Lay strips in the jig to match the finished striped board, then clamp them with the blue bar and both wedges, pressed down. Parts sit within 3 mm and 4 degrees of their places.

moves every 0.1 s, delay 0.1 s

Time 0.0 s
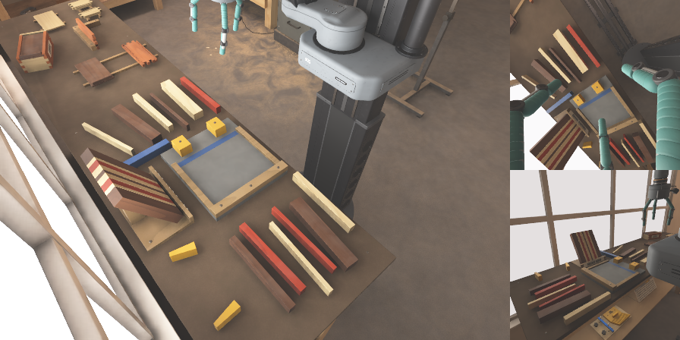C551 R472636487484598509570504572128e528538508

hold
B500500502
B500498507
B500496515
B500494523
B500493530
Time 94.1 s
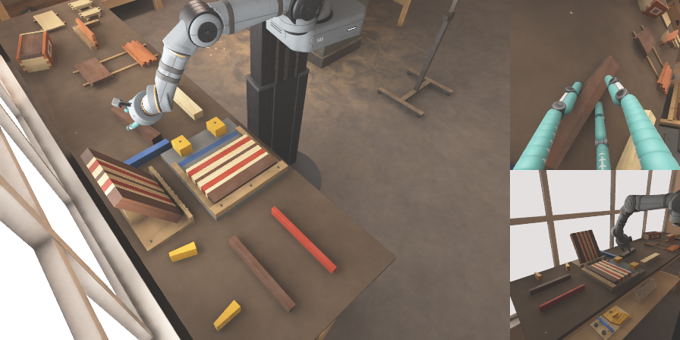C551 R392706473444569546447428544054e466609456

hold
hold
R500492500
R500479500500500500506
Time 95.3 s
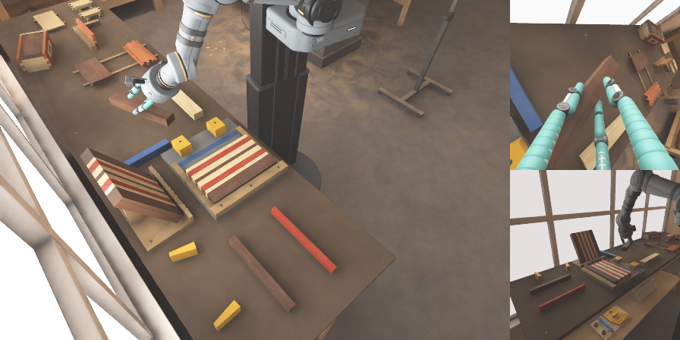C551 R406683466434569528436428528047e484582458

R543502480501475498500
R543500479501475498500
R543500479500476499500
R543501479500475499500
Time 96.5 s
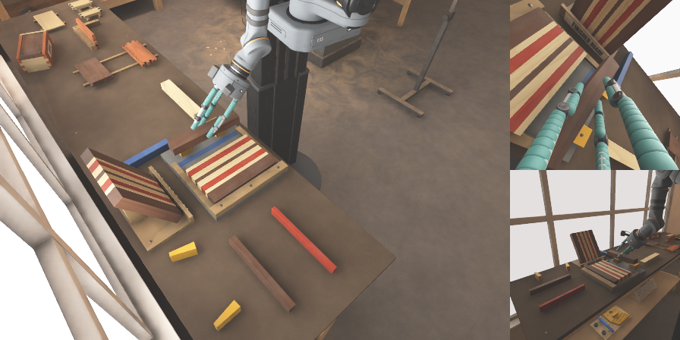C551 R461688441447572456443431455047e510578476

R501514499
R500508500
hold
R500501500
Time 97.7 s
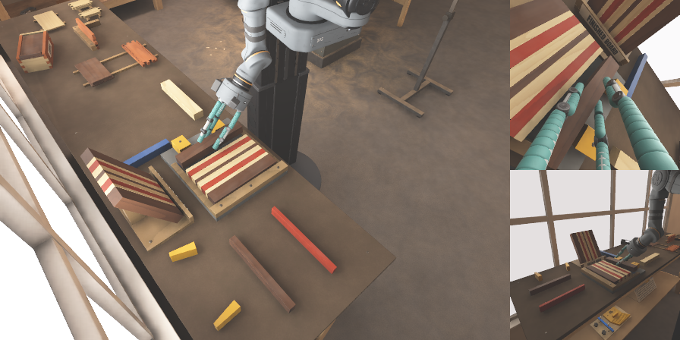C551 R462698440448573455445431453047e506585475

R499504498
R499504499499499501500
R500505500498500503500
R501504501497500503500
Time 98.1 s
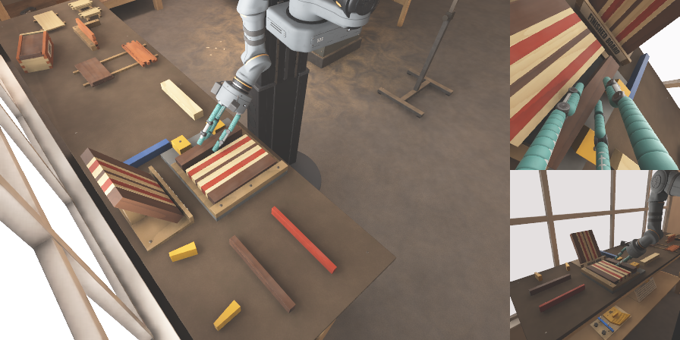C551 R462701439448572454446430453047e505588475

R500503500498500502510
R500502500499500501506
hold
hold
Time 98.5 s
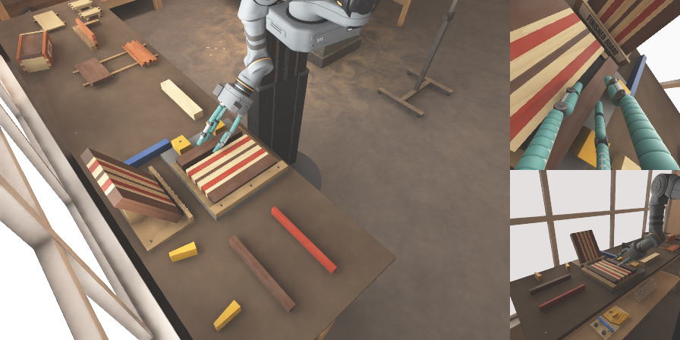C551 R462702439445568452448427455054e505592476

hold
hold
R500500500
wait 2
R500490500
R499481501500499500500
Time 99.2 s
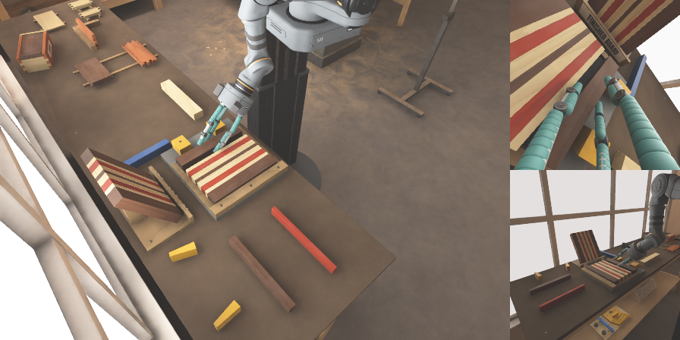C551 R462702440445569452448427455054e505592476

R493483507500496500500
R485491515500493499500
R476497523500490499500
R474501527500488499500
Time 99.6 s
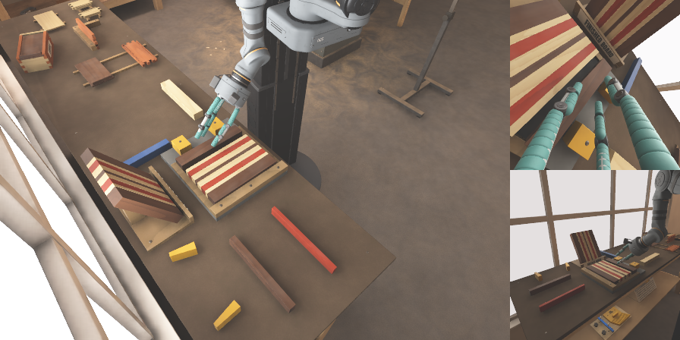C551 R460695442448569449450428452054e503586481

R480509522500489500500
R489516513500491500500
R498519502500494500500
R503518495500496500500
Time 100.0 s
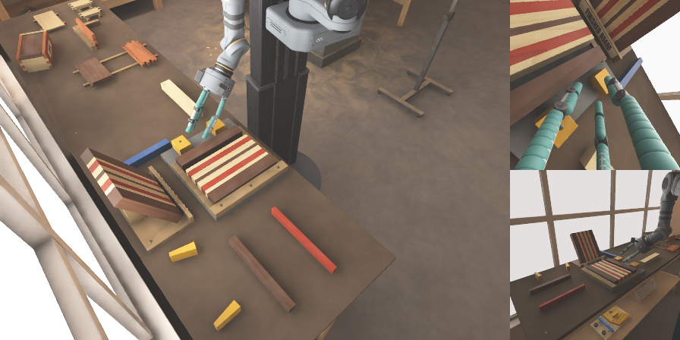C551 R451699451457569442458428445054e492589493

R508512489
R511505486
R511500488
R507499492
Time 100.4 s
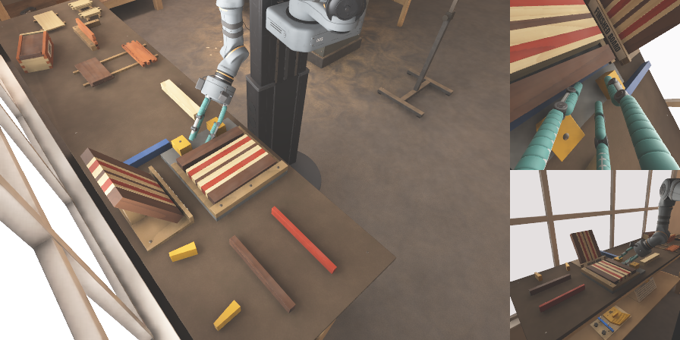C551 R454704447459569440460428444053e491594491

R501498498
R497497503
R497496504
R498497502
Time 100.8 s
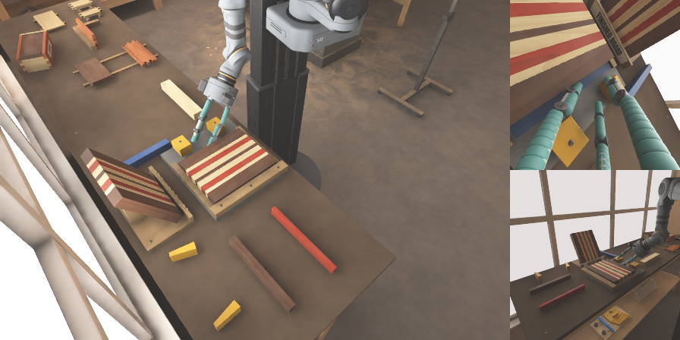C551 R455703446459569441460428444054e492593490

hold
R500500500
hold
hold
R500488500
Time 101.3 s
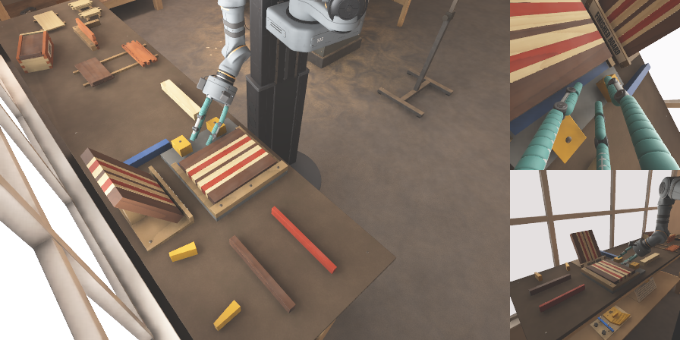C551 R454702446459569441460428444054e492593490

R499475500500500500486
R491469497500501500500
R482471494500502500500
R468482489500504500500
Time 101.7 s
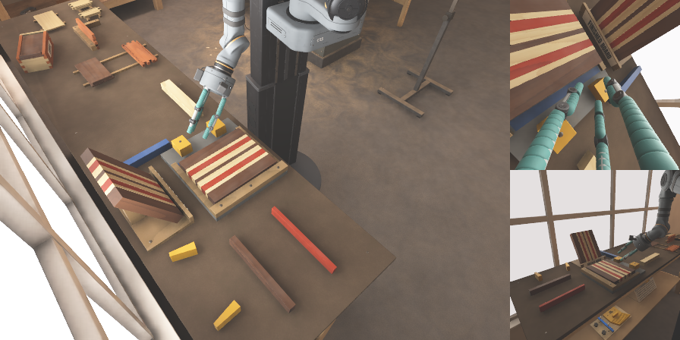C551 R452692446458569441459428444046e494585490

R457493485500505500500
R452499483500506500500
R451501483500506500500
R451502483500506500500
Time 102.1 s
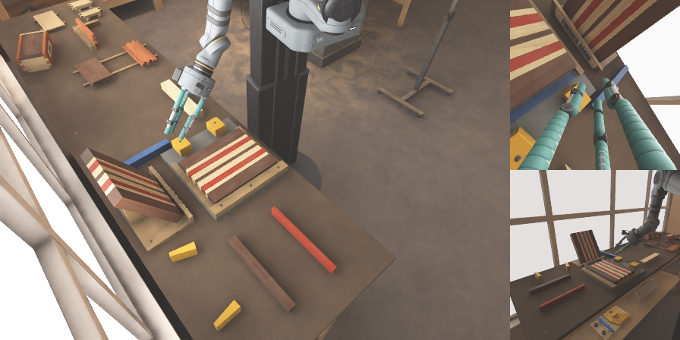C551 R434689439455570445455428447040e490582483

R451502484500506501500
R451502484500507501500
R453503484500507501500
R462510487500505501500
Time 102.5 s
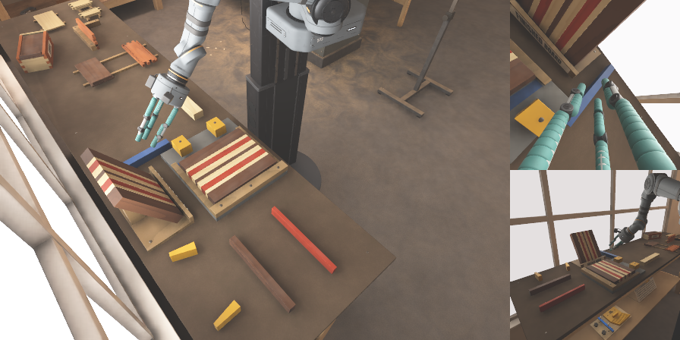C551 R413690432450570449450429451040e481587476

R474517491500503500500
R487517496499502500500
R496514499e501519499
R500509500e504514500
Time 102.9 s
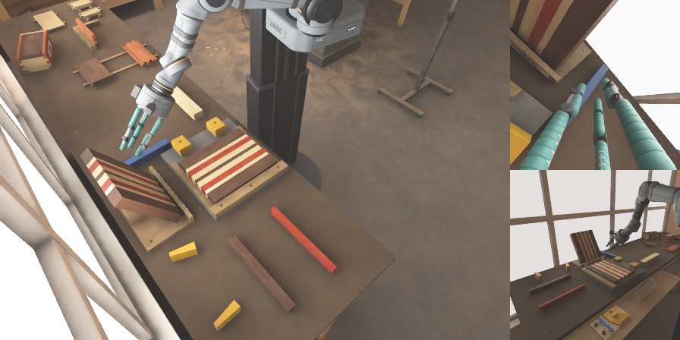C551 R404696429448570451448429453040e474594472

R501505500e502507500
hold
hold
hold
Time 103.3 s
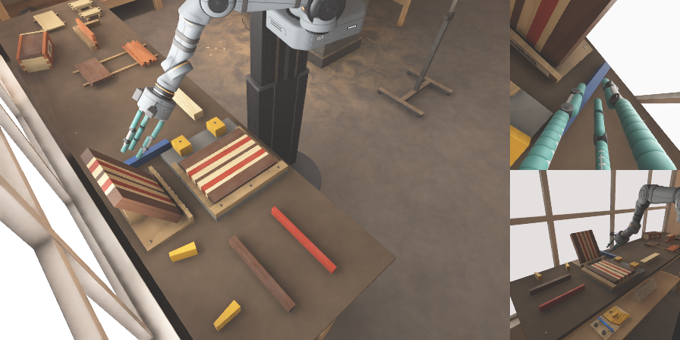C551 R404699429448570451448428454040e475598472

hold
hold
hold
R498509499
R497517497501501500500
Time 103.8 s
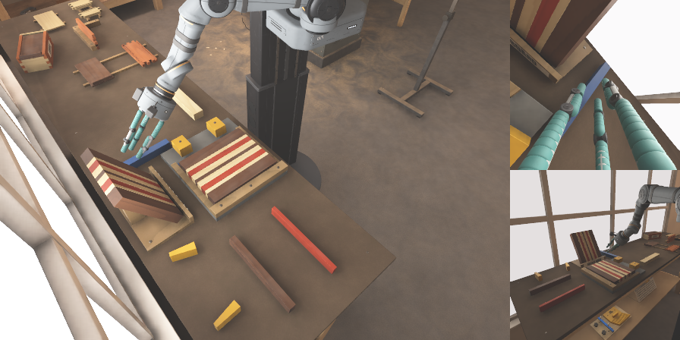C551 R404698429448570451448428454040e475598472

R498518498
R499513499
R500508501
R500504501
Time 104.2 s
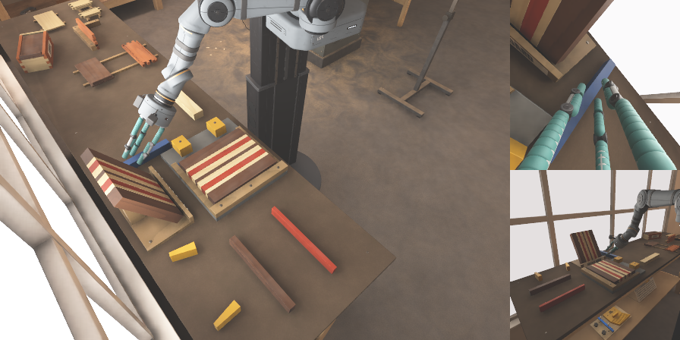C551 R403705428447570452448429453040e474604471

hold
hold
hold
R500500500500500500486
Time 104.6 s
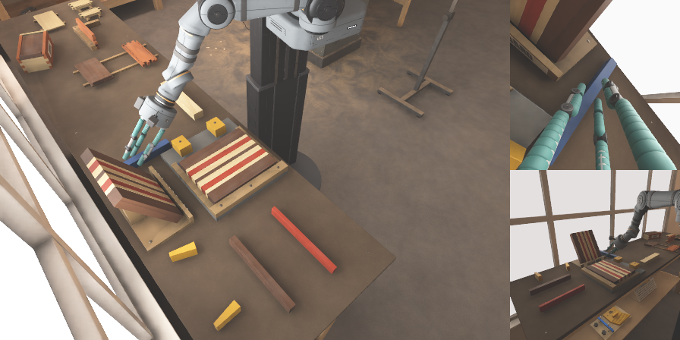C551 R403706428447570452448429454040e474605471

hold
hold
hold
hold
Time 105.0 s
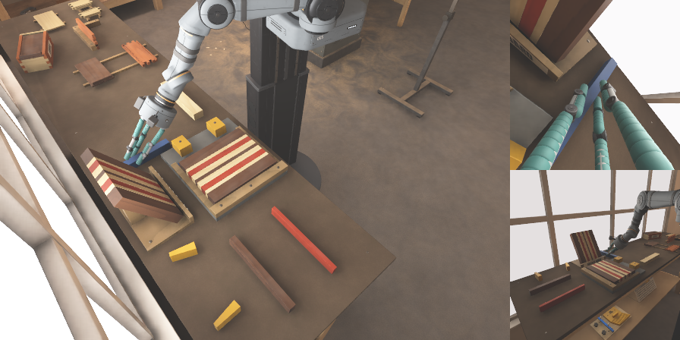C551 R403706428447570452448429454029e474605471

hold
R500493500
R500481500500500500507
R501467500
R504457501
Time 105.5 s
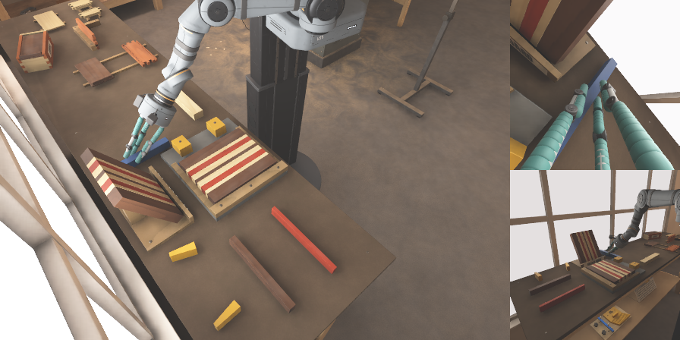C551 R403703428447570452448429454029e474602471

R512457503498500498500
R525464507496500495500
R537476511494500494500e517470514
R545490514493500493500
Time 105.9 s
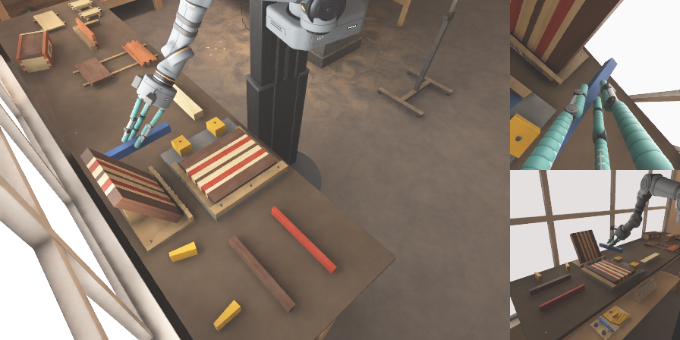C551 R408686430449570451445429456029e478585473

R549498515492501492500
R550500515492501491500
R550500515492500491500
R550500515492500491500
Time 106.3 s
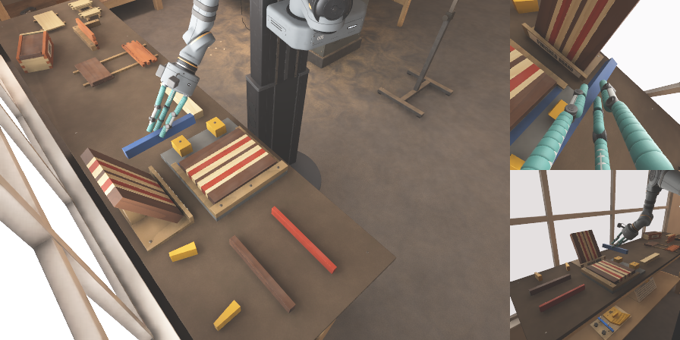C551 R428683436455570444437431464029e485577480

R550501515492501491500
R550501515492501491500e507497523
R543507513493500492500e503505523
R531516509495499494500
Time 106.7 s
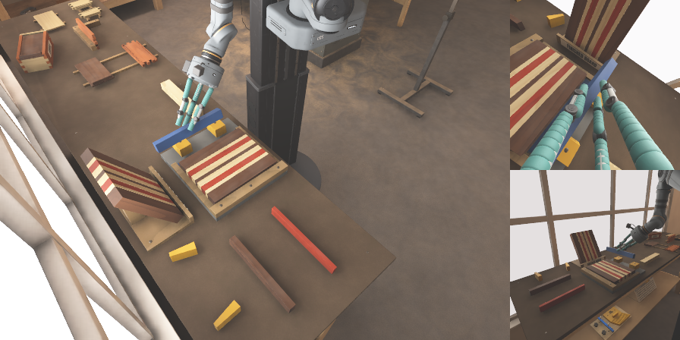C551 R451683444463567436428436474029e489576492

R517520505497500496500
R507518501
R502512500
R501507500
